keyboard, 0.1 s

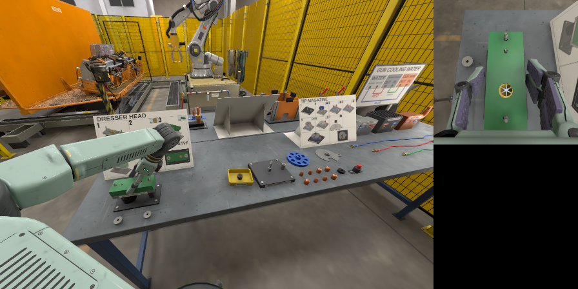R -322 439 375, -63 76 -13, -21 0 98, 66. Base. Camera 535, 0 57 82, 100 0 0

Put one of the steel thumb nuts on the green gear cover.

> z7
